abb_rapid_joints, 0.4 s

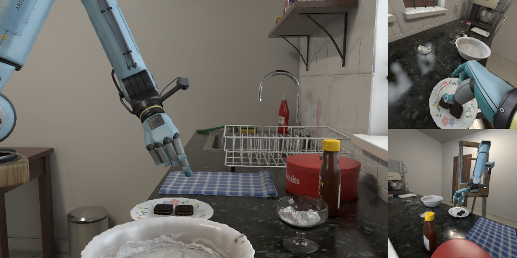R joints 1 19 -24 140 97 -35 4, 565 -351 120, 36 -26 -90, -54 -84 3, 34, tips 15 13 124, 15 80 125, 6 44 74, -10 40 66, -21 39 60. Torso joints 657. Camera 73 -988 316, 62 77 -13, 78 -63 0
MoveAbsJ [1.4,19.3,-23.7,139.5,96.7,-34.8,4.3], vmax, fine, tool0;
g_MoveTo 33.7;
Set_thumb [15.3,13.4,124.3];
Set_index [14.8,80.4,125.5];
Set_middle [6.0,43.8,74.3];
Set_ring [-9.7,40.2,66.3];
Set_little [-21.2,39.2,59.7];
Set_torso [657.1];

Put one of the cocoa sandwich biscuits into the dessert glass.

MoveAbsJ [-0.7,26.5,-22.5,140.7,93.5,-34.3,21.8], vmax, fine, tool0;
g_MoveTo 33.9;
Set_thumb [15.4,13.1,124.3];
Set_index [15.3,79.8,125.2];
Set_middle [6.0,43.8,74.4];
Set_ring [-9.8,39.5,66.3];
Set_little [-20.5,38.8,59.8];
